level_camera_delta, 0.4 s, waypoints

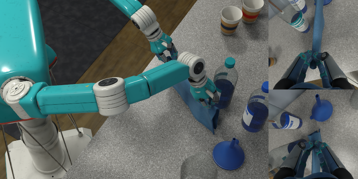R 253 1308 851, 40 91 -11, -88 41 24, 0, tips 0 -4 123, 4 0 124, 0 9 123, -9 0 123. L 133 1310 1042, 52 82 -26, -26 -14 -96, 1, tips 0 4 123, 5 0 124, 0 -10 123, -8 0 123. Camera 1468, -1 82 57, 100 1 0

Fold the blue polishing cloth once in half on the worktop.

R458518472514498489500t500528475i461500457m500460462r540500461 L458517473508494492499t500470475i462500458m500539464r539500462
